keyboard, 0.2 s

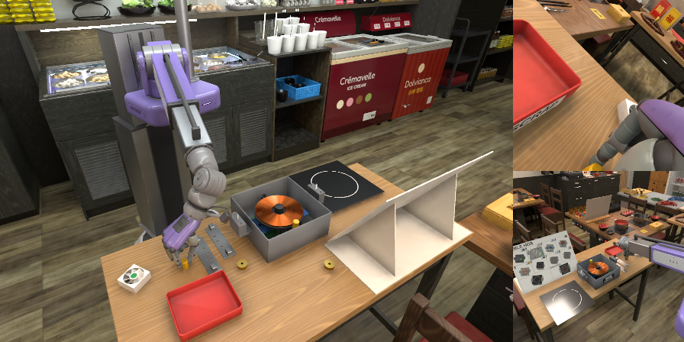R -194 649 561, 0 100 -1, -76 0 -65, 0, tips 15 33 122, 16 61 122, 7 32 72, -8 29 65, -17 31 58. Base. Camera 668, 0 54 84, 100 0 0

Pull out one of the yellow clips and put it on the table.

> thumb 0 -6 1 index 0 5 1 middle 0 0 -1 ring -1 0 2 little 1 0 -1
